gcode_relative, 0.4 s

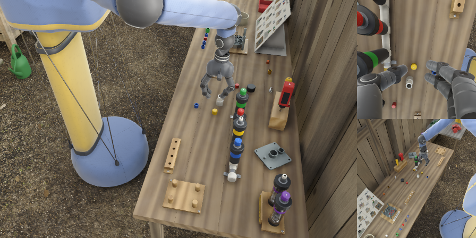R 721 -293 162, -4 -1 -100, -100 4 4, 39, tips 0 -31 177, 15 30 178, -15 30 178. Base. Camera 720 -1337 1019, -11 70 -70, 99 16 0

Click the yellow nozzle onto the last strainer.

G91 G1 X7.3 Y37.6 Z-72.3 A0.2 B-0.2 C0.0 S39.2
